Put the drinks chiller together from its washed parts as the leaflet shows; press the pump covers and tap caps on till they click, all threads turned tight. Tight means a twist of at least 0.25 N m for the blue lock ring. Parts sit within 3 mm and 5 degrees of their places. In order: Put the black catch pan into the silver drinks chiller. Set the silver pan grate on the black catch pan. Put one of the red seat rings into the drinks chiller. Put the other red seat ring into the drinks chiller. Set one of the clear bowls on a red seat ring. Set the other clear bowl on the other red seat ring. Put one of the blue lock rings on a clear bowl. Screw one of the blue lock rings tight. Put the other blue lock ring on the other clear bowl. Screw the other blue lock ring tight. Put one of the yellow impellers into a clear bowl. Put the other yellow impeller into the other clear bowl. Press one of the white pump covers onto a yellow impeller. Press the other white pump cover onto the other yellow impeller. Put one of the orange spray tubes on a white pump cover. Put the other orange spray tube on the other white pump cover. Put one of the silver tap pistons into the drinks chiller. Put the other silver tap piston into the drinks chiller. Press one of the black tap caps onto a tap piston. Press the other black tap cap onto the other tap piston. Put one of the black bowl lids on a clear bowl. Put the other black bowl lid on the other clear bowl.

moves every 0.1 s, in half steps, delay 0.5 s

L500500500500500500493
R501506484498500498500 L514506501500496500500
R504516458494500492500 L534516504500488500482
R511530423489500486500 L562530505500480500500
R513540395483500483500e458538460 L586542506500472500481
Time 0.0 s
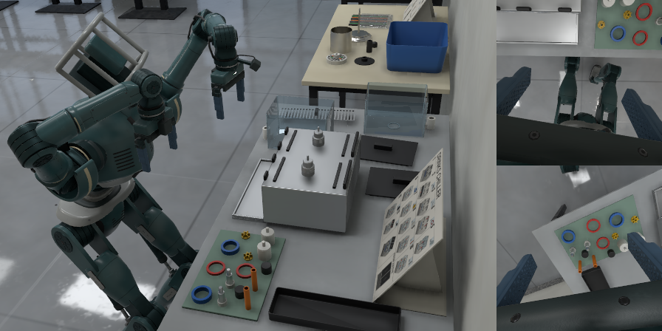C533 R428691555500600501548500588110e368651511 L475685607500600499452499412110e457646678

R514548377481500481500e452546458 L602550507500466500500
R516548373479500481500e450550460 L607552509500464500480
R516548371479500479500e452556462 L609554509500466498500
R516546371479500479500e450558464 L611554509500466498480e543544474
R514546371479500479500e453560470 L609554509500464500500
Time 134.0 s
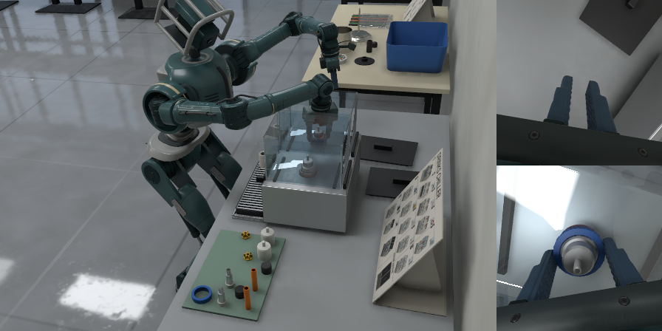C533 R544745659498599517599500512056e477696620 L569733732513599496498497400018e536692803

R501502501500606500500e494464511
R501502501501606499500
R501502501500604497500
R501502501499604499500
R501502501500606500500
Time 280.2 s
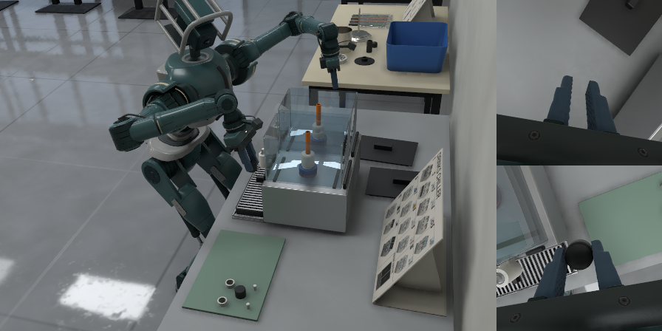C533 R487725593529595487461499408030e399690589 L569733732513599496498497400018e536692803

R523502628503494500500
R538502622503494500500
R557502614502494501500e618430551
R571502607e619438562
R581502598503496500500e617454568
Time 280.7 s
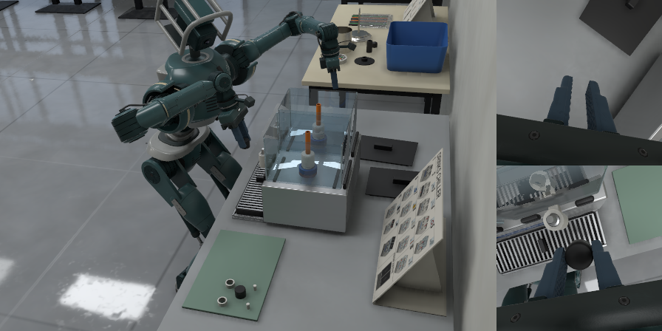C533 R482724624529595488464499407030e404683591 L569733732513599496498497400018e536692803

R584504584503496500500e604474562
R573512563501496498500e583490553
R555516544501496498500e560500537
R531512522
hold
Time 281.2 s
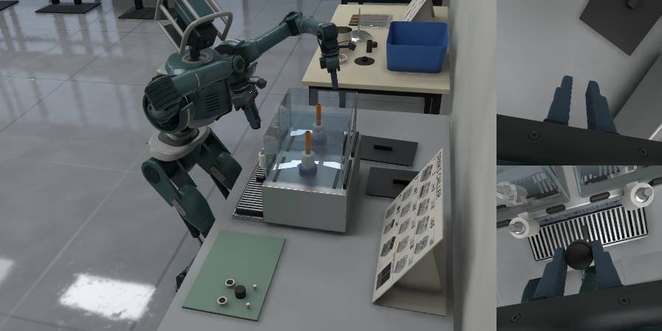C533 R493724655529595489468499405030e431664602 L569733732513599496498497400018e536692803

hold
R502500501
hold
R503504500
R504508498
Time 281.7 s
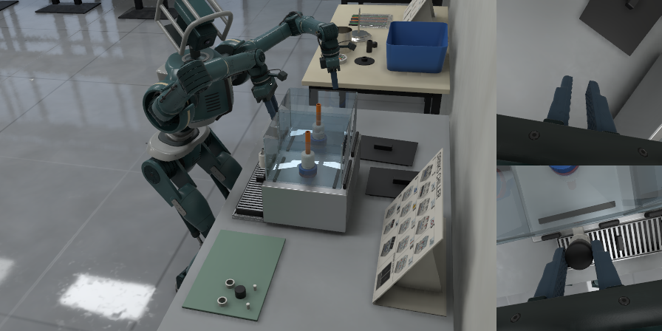C533 R509726670529595491471500404030e450661614 L569733732513599496498497400018e536692803

R503510500
R502510501
R500512500
R500512500
R500512500
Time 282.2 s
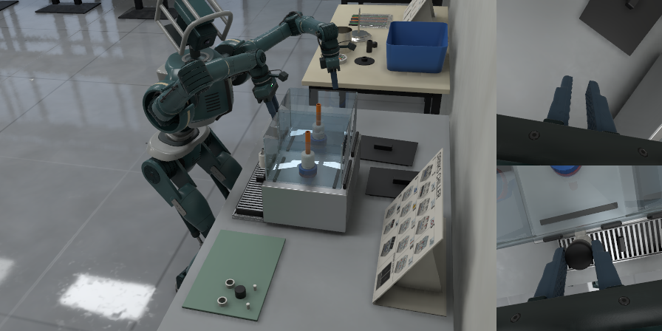C533 R510727670530595491471500404030e450661614 L569733732513599496498497400018e536692803

R500510500
R500512500
R500512500
R500512500
R500512500
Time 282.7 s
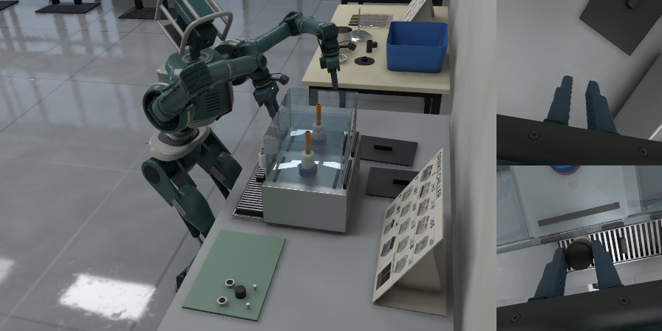C533 R510730670530595491471500404030e452662614 L569733732513599496498497400018e536692803

R499512502
R499514502
R500500500
hold
hold
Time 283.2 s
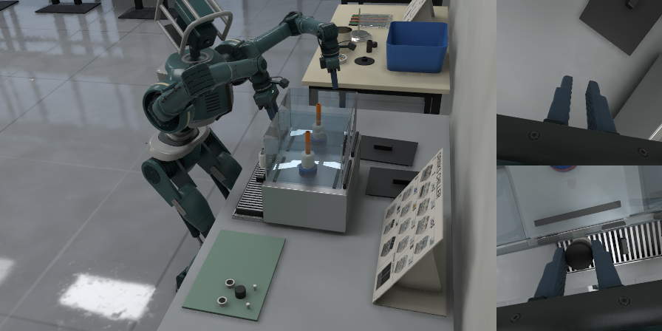C533 R510733669529595491471500404030e453663614 L569733732513599496498497400018e536692803

hold
hold
hold
R502502501
R502506501
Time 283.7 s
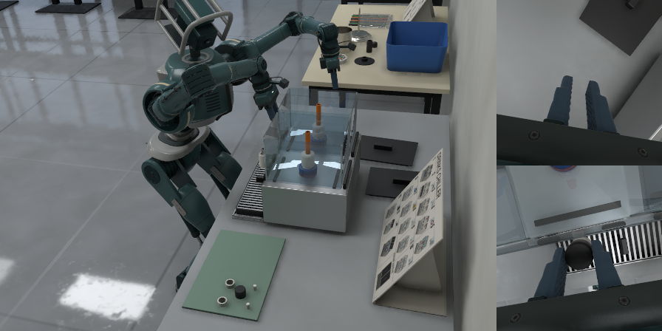C533 R510733669529595491471500404030e453664613 L569733732513599496498497400018e536692803

R502510501
R500516500
R499520502
R499526502
R500528503
R503500500500500500500
R502500501500500503500
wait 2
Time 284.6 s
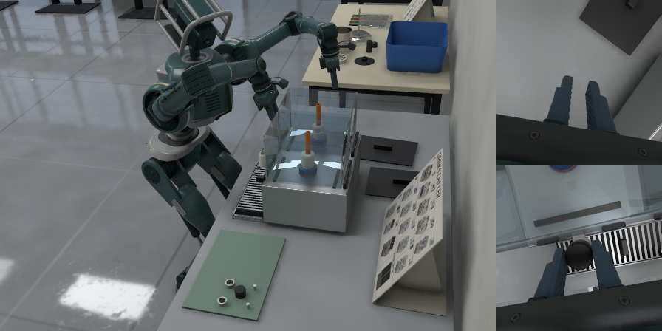C533 R510733669531595490471500404030e453664613 L569733732513599496498497400018e536692803

hold
hold
R500496503502500501500
R500494503
hold
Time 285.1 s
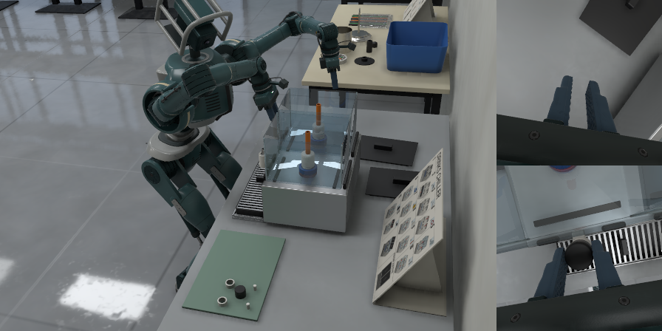C533 R510733669530595491471500404030e453664613 L569733732513599496498497400018e536692803

hold
R500500500500500500500
hold
hold
hold
R499500502500500500514
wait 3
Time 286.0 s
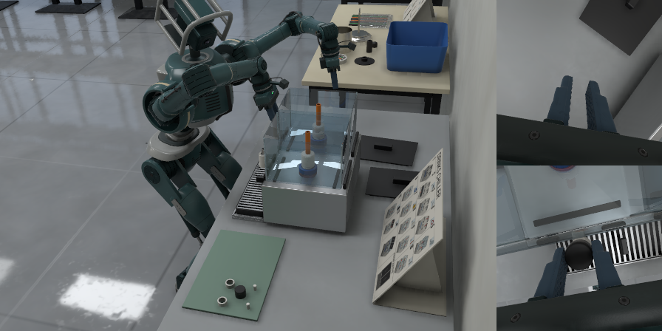C533 R510733669529595491471500404030e453664613 L569733732513599496498497400018e536692803

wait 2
R501470498
R501442496
R491436483
R480450464500502500500
R467474433500506500500
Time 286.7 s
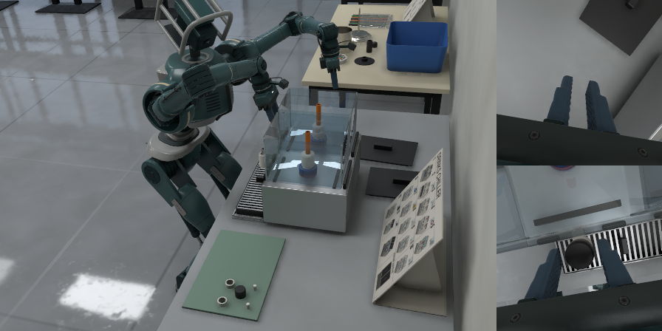C533 R510733669529595491471500404044e453664613 L569733732513599496498497400018e536692803

R455494405500508500500
R449506388500508500500e401538434
R447508381500508500500e394546441
R448510376499510502500e394556447
R452510375499510502500e398562457
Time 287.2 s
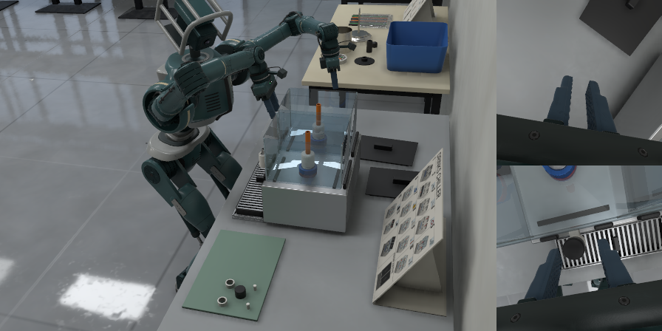C533 R508722666530595491470500404044e446662611 L569733733513599496498496400018e536692803

R454514371499510502500e402566468
R457518374499508502500e411568477
R462530375499508502500e423568485
R466544376499510502500e431564491
R469552375499510502500
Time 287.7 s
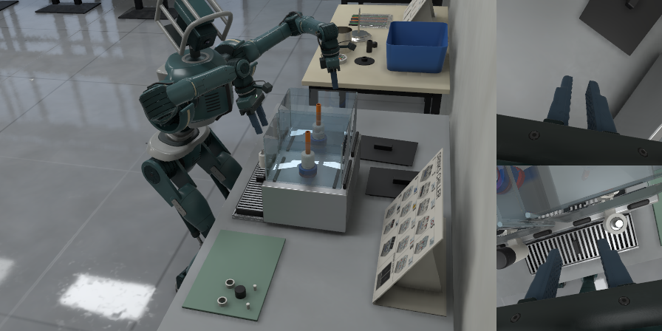C533 R495722637529595489463501407044e421673595 L569733732513599496498496400018e536692803

R473552376497508500500
R476554376497508500500
R479554376500508500500
R480552377500508500500
R484552375497510500500
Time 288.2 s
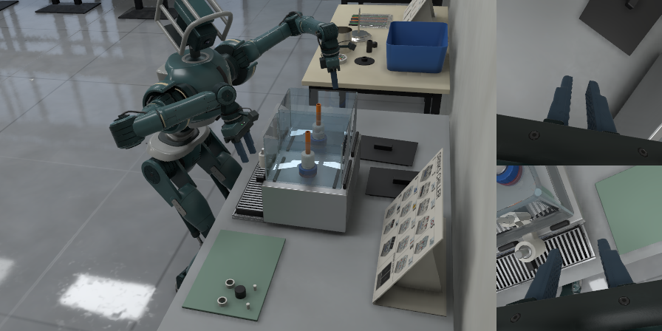C533 R484729604528595487456501410044e398690589 L569733732513599496498496400018e536692803

R487552375497510500500e514500496
R490554374497508500500
R493552374497508500500
R496552377500508500500
R498552383498508499500
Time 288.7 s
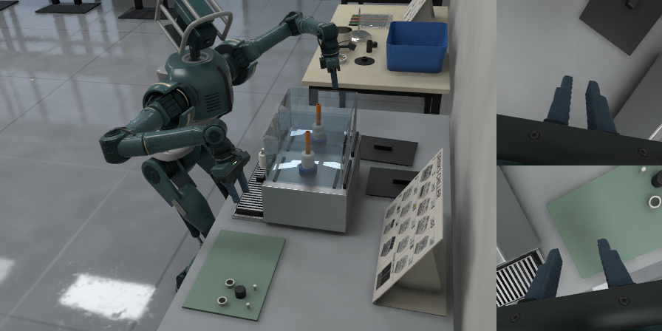C533 R478743571527595486450501414044e389701590 L569733732513599496498496400018e536692803

R501554396497506500500
R503554428497504500500
R505552458
R505532481498502499500
R505512494
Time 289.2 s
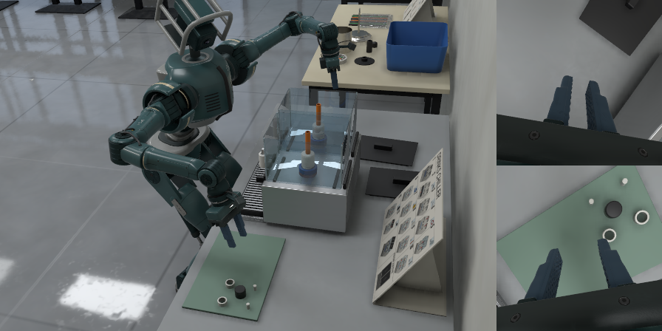C533 R475757539525595484443501418044e397701587 L569733732513599496498496400018e536692803

hold
hold
hold
hold
R500518497
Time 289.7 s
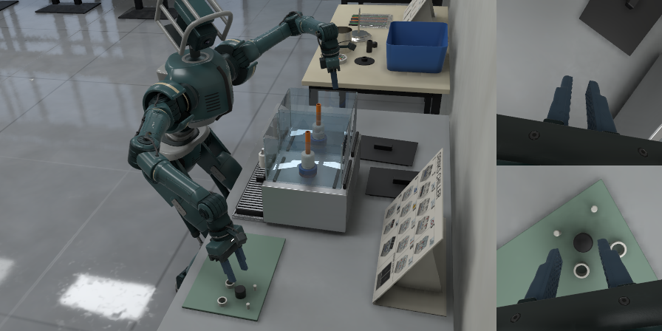C533 R475770522525595482440501420044e410705585 L569733732513599496498497400018e536692803

R499540494
R501558496499500502500
R501562498e516518500
R500552500e514516498
R498538499e509512502
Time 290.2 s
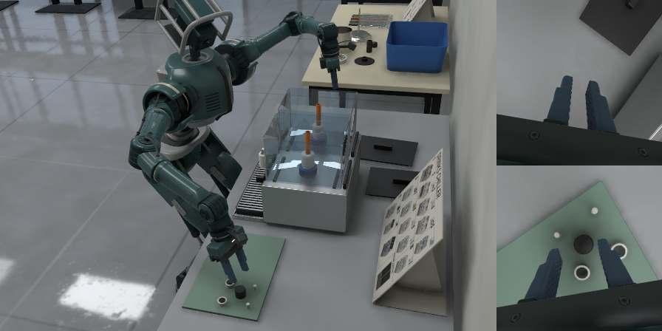C533 R476770522525595482440501420044e410705585 L569733732513599496498497400018e536692803

R500520500e506506499
hold
hold
R500500500500500500460
R500500500500500500460
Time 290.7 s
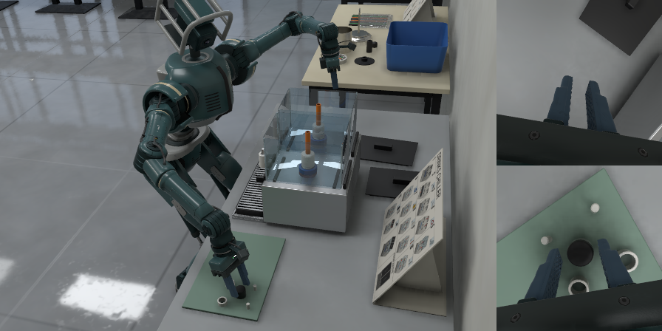C533 R476784521525595481440500420044e414709585 L569733732513599496498497400018e536692803

R500500500500500500460
R500500500500500500465
hold
hold
hold
hold
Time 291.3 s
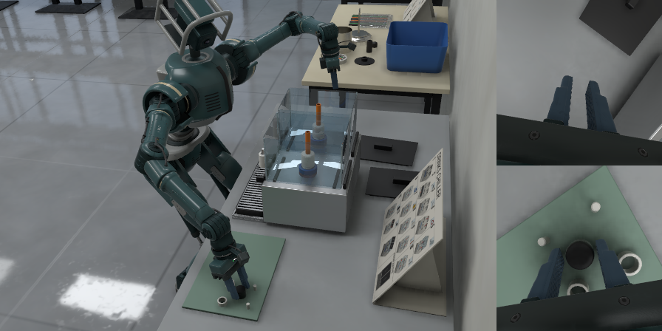C533 R476785521525595481440500420035e414710585 L569733732513599496498497400018e536692803

R502474504
R503444512
R507418536500496500500
R513408561500494500500
R516404579501492498500
R519404589501492498500
R519406592502492501500
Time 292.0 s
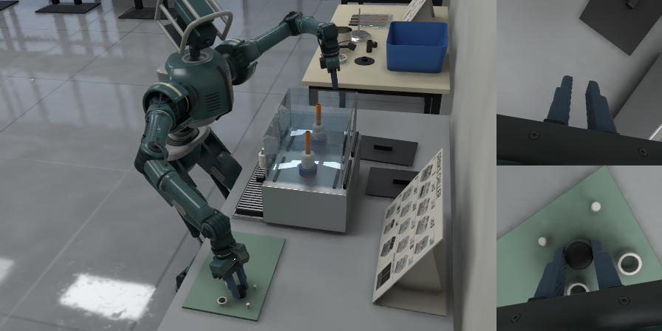C533 R476784522525595481440500420030e414709585 L569733732513599496498497400018e536692803

R521406593502490501500
R521404593502490501500e484476508
R519406592502492501500e492472507
R521404593502492501500e501470506
R521406593502490501500e509468505
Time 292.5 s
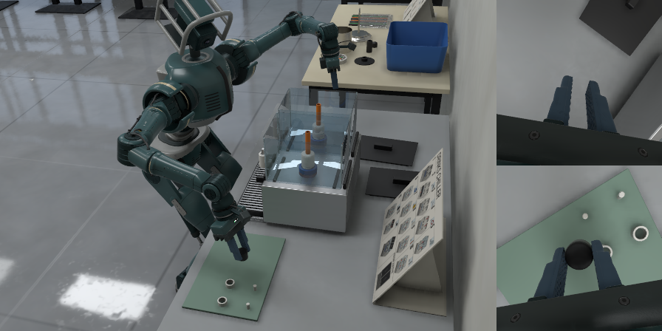C533 R479760538526595482444500417030e400701587 L569733732513599496498497400018e536692803

R519404595500490500500e516462505
R519404595501490498500
R521404593503490500500
R521406593502490501500
R522414594502492501500
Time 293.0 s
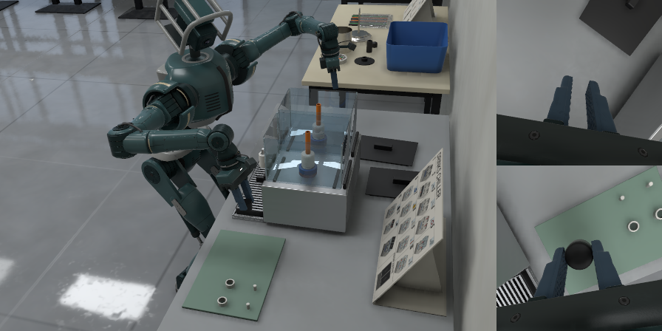C533 R484735562527595484451499413030e397695588 L569733732513599496498497400018e536692803

R521428596500492500500e533448516
R522456601500490500500e530454516
R520490603502490501500e527466514
R517526591503490500500e522484507
R514554575501492498500e516498500
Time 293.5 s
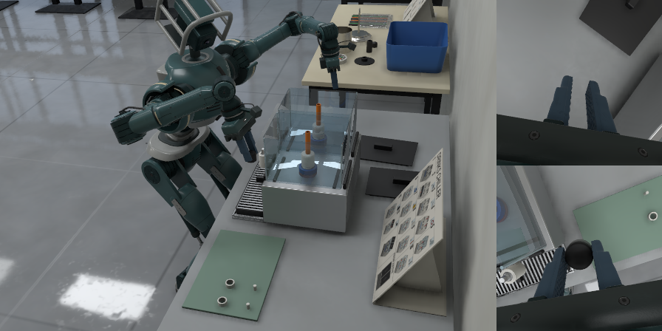C533 R488710587528595487459499409030e402684590 L569733732513599496498497400018e536692803

R513586561501494498500e516512492
R510604552501494498500e516520490
R506594538e515520491
R503570525502496501500
R503538512
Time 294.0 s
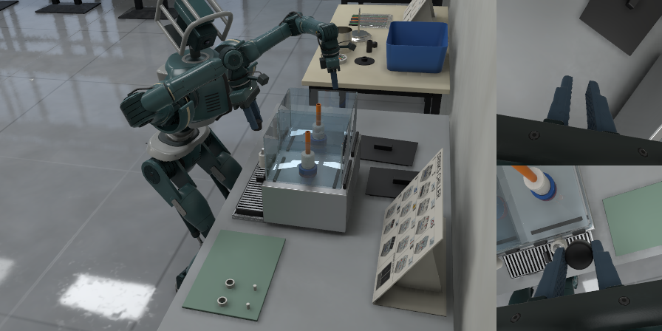C533 R493702612529595489467499406030e410674594 L569733733513599496498497400018e536692803

hold
R500500500
hold
R500500500
R503502500
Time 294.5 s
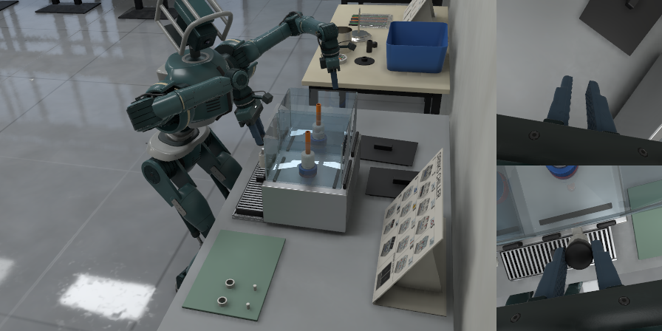C533 R496725624530595491471500404030e414678592 L569733732513599496498497400018e536692803

R504506498
R505510497
R504510498
R500510500
R499510502
R500510500
R500510500
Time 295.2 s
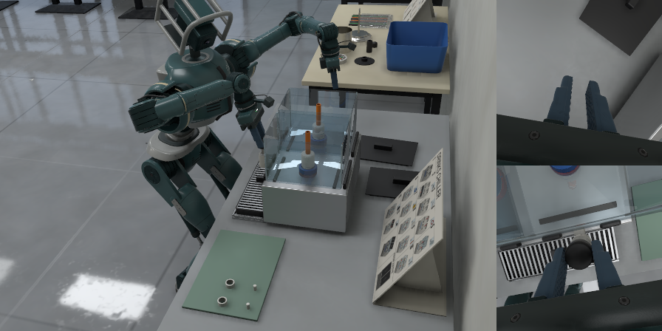C533 R496727625529595491471500404030e415678592 L569733732513599496498497400018e536692803

R500512500
R500512500
R500510500
R500510500
R500510500
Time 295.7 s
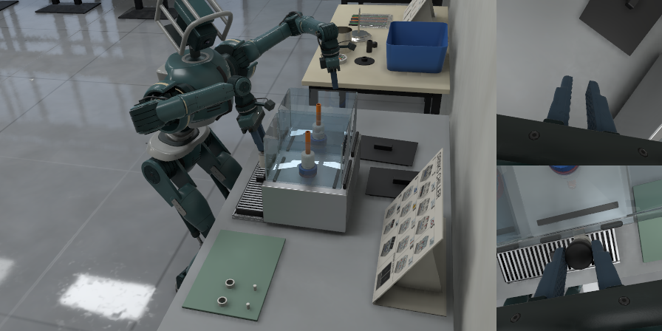C533 R497730625529595491471500404030e416679591 L569733732513599496498497400018e536692803

R500512500
R500512500
R500516500
R500500500
hold
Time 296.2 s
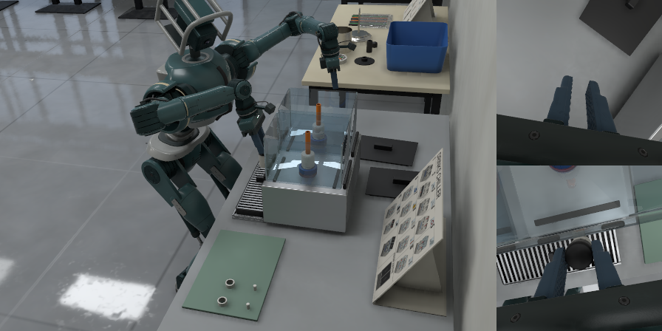C533 R497732625529595491471500404030e416680591 L569733732513599496498497400018e536692803

hold
R500498500501500498500
hold
hold
R500502500
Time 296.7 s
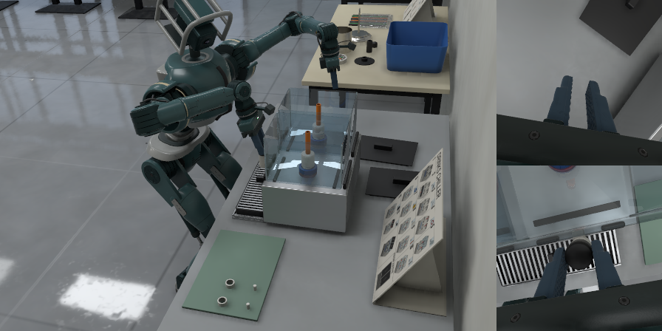C533 R497733625529595490471499404030e416681591 L569733732513599496498497400018e536692803

R499506502
R499510502
R499516502
R499520502
R499526502
R499530502
R501502498500500500500
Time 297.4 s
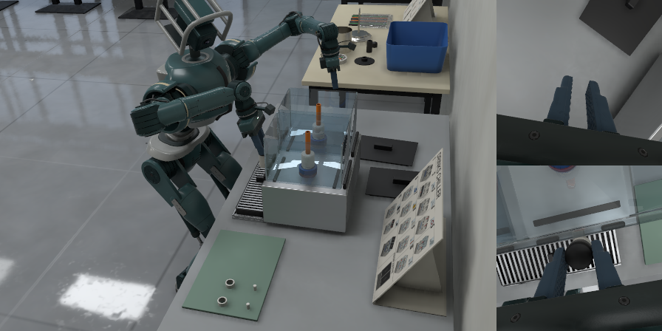C533 R497733625530595490471499404030e416681591 L569733732513599496498496400018e536692803

R500500500502500504500
hold
hold
hold
hold
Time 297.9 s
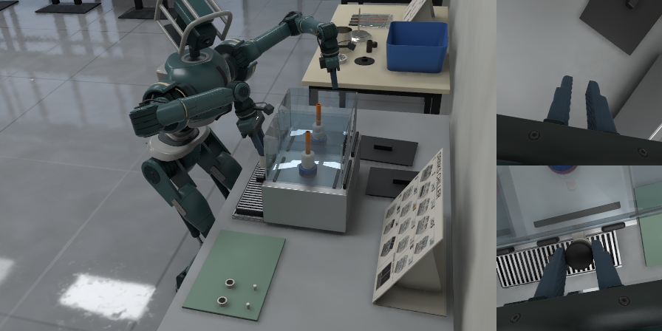C533 R497733625532594490471500404030e415681590 L569733733513599496498496400018e536692803

R499498502
R499494502
R499494502502500501500
hold
hold
R500500500
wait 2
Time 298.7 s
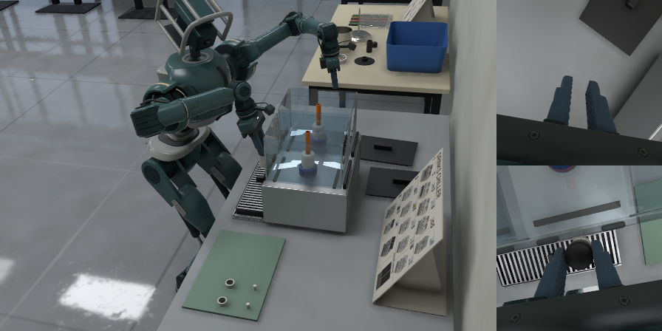C533 R497733625530595490471500404030e416681590 L569733732513599496498497400018e536692803

hold
R499500502500500500514
hold
hold
R500500500
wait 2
E506500
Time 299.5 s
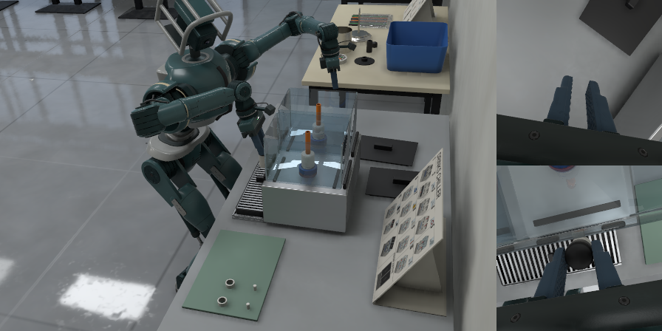C533 R497733625530595491471500404032e416681590 L569733732513599496498497400018e536692803

E527500
E559500
E590500
E609500
E609500
E590500
E557500
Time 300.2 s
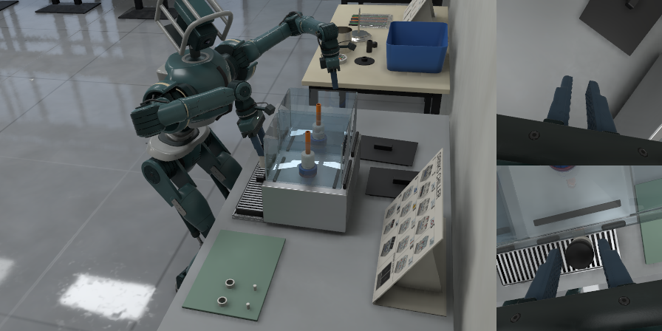C533 R497733625530595491471500404044e416681590 L569733732513599496498497400018e536692803

hold
hold
hold
hold
hold
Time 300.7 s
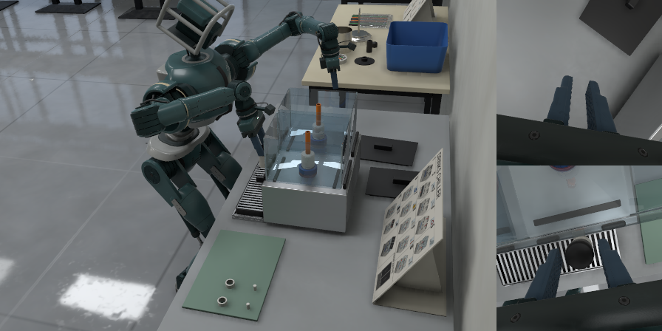C533 R497733625530595491471500404044e416681590 L569733732513599496498497400018e536692803

hold
R499472498 L507506494501484504500
R497446497 L515514488500466508503
R489438489498500499500 L526524480499446513500
R476446473496500499500 L533528476495432514506
R459462449489502499500 L536530472494424516500
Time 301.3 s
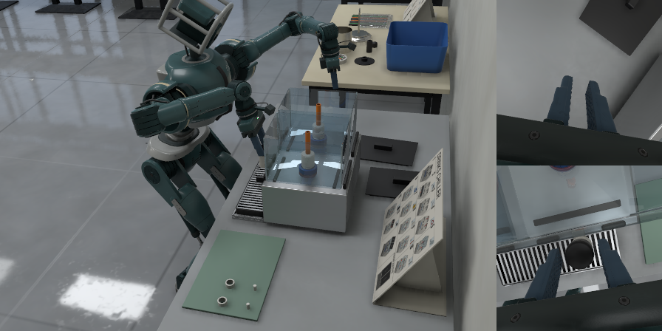C533 R497733625530595491471500404044e416681590 L569733732513599496498497400018e536692803

R448478425484502496500 L539532469492422515500e519498462
R456488400480504495500 L539532467489422513500
R472490383478504496500e446534498 L539530467487422512504
R502492377478504496500 L541532468486420510500
R526492383478502496500 L543532467484420509503
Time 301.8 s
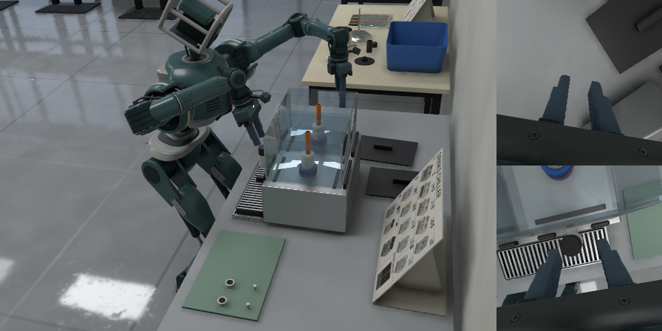C533 R494722622530595489471498404044e412680591 L574737729506600499533497406024e540691797

R537494407483502498500 L542532466483420507500
R536494436487502499500 L544530465483422505500
R524498466 L547530466482422501500e504504491
R509500489 L547530468481420497504e504504493
R502500499498500499500 L547528468482420495500
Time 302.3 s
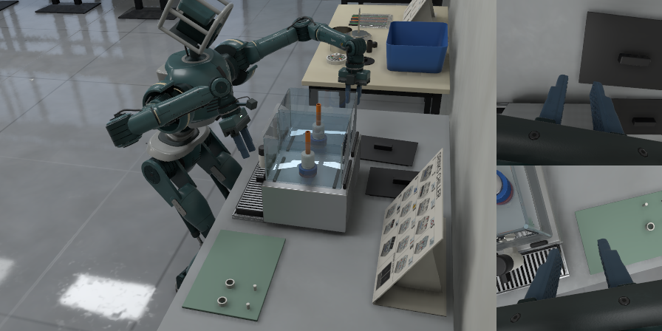C533 R487717593534589471468482407044e398688590 L586747720497599488591498459031e544692788

L547530468482420495503
L548530470483422492500
L549530474487422489500
L548532477488426487500
L542536478490434486500
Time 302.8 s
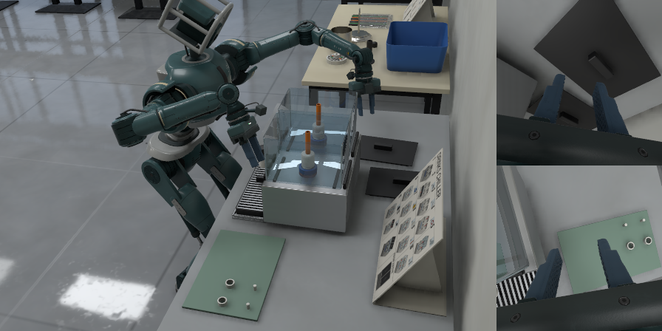C533 R493716581534587464467476409044e402687589 L598755711510596473595499530035e546695785

L529544486493452489500e509500456
L516548491496470495503e506506467
L508530498
L502512501499496498500
L500500500
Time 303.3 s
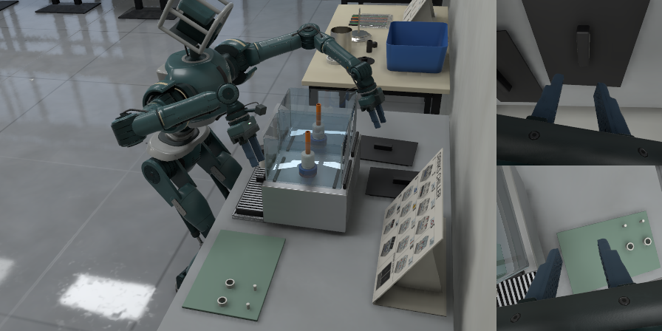C533 R493716581535586464467475409044e401687589 L610763704536590477554500584038e548697778

hold
hold
hold
L500518500
L500540500
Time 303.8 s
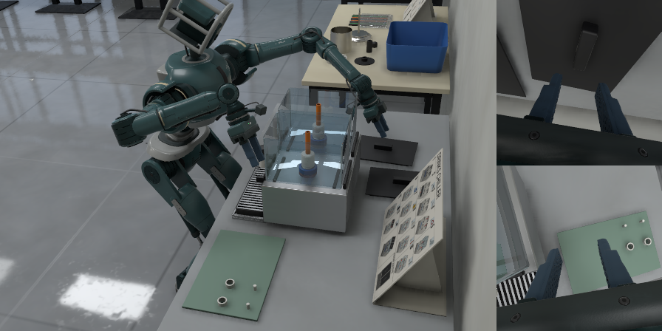C533 R493716581535586464467475409044e401688589 L614771703544588482537500593041e550698771

L500558500
L499560498
L499550498
L500534500
L498518501
hold
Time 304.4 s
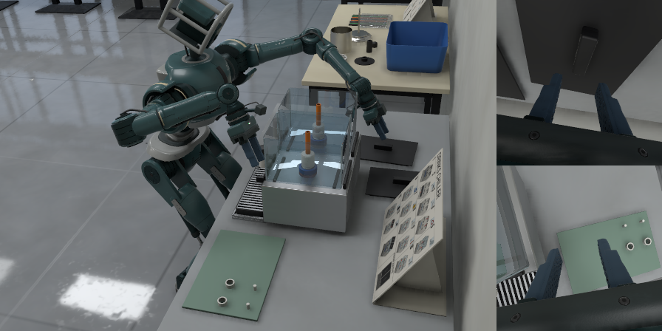C533 R493716581535586464467475409044e401688589 L614775702544588482537500593041e550700770

hold
L500498500500500500460
hold
hold
hold
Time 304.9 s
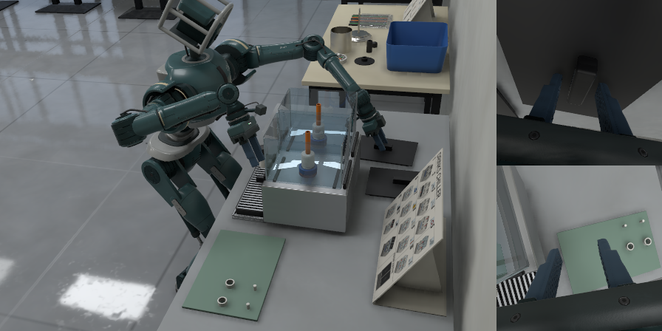C533 R493716581535586464467475409044e401688589 L614786702544588483537500593041e551705768

hold
hold
hold
hold
L500472500
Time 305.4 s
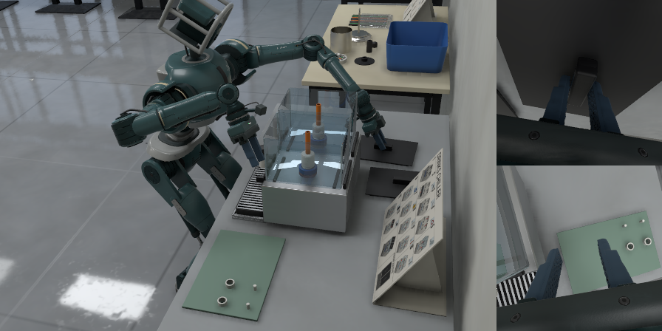C533 R493716581535586464467475409044e401688589 L613786702544588483537500593020e551705768

L496442499
L485410498
L474396497e490446524
L467390494e487444522
L464388495501498502500e485446521
L463392494e484454519
L462388492e483452515
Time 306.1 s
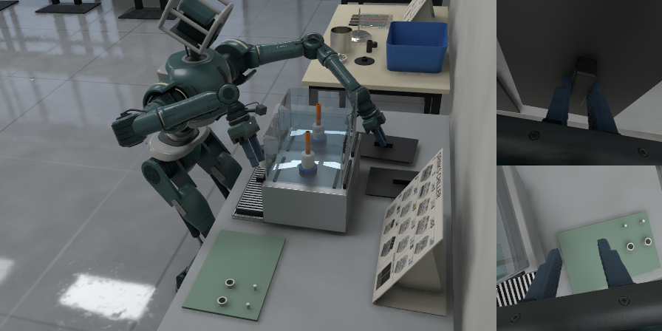C533 R493716581535587464467475409044e401688589 L613780702544588482537500593020e551703769

L462390492e482454511
L462390492498498501500e481454507
L462390490e482456501
L462388490e482456495
L463390487e481456491
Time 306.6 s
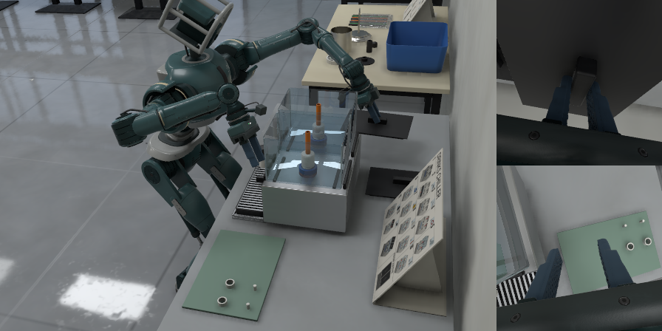C533 R493716581535587464467475409044e401688589 L605752701543589483536500593020e547689776

L463390487501498502500e479454485
L463396485e480456481
L456406483e480460481
L441430473498498501500e480464481
L425454462e481466476
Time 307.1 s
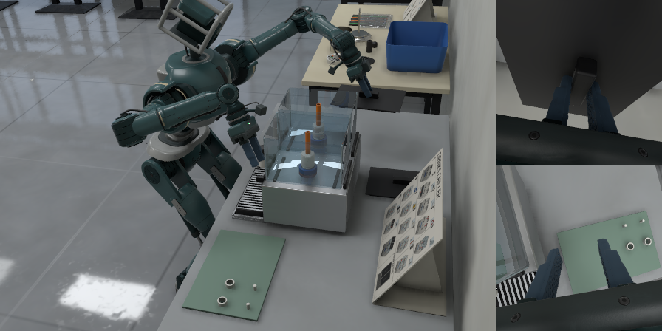C533 R493716581535587464467475409044e401688589 L595724698543589483535501594020e542678777

L413472449499498502500e481468468
L409482440499498502500
L411488431499496502500
L411488425499496502500
L418486421499496502500
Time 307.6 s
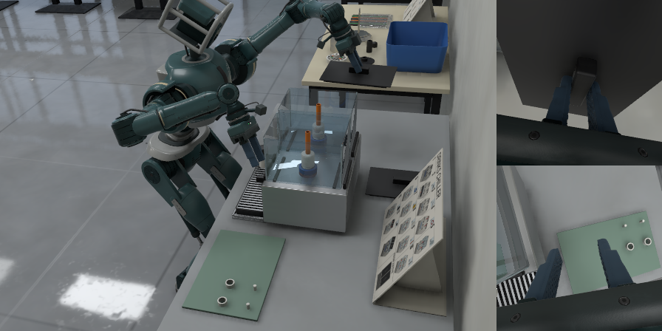C533 R493716581535586464467475409044e401688589 L583699694542589483534502594020e537667772

L426488419499498502500
L439496421497498503500
L450508431e474490437
L468526453
L483536476
